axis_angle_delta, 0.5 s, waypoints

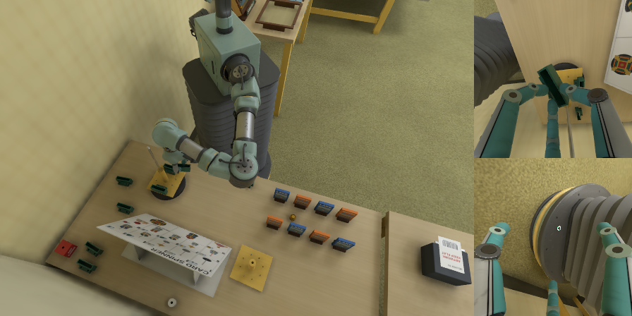R -78 -313 407, -12 48 -87, 42 82 39, 142, tips 0 -82 147, 71 41 147, -71 41 147. L 381 299 951, -1 -10 -100, 41 91 -9, 22, tips 0 21 146, 15 -9 145, -16 -10 145. Base. Camera 388 877 1820, -23 -48 -85, -90 44 -1

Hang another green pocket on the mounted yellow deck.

right position: 0.0 0.0 0.0; rotation: 0.99 0.08 0.09 0.1; middle: 0.0 0.0 0.0
left position: 2.7 1.4 -7.9; rotation: 0.02 0.15 0.99 47.8; gripper: 0.7; thumb: 0.0 -0.6 -0.3; index: 0.0 0.4 0.0; middle: 0.2 0.5 -0.2
base: 0.0 0.0 0.0
